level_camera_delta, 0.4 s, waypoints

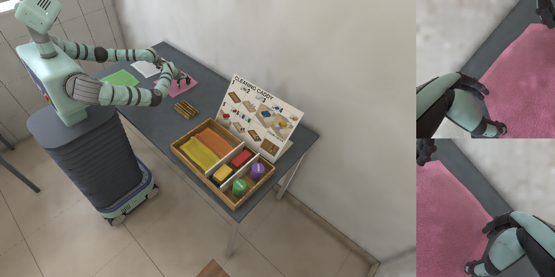R -163 1022 1263, 0 100 0, 72 0 69, 54, tips 13 6 104, 18 73 105, 3 73 105. L -282 1021 1390, 0 100 0, -73 0 -69, 53, tips 13 -7 105, 18 -73 105, 3 -73 106. Base. Camera 1858, 0 78 62, 100 0 0

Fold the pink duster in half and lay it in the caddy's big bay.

R503519502500500500499t500500500i500500500 L503519503500500500501t500500500i500500500m500500500 B500500500
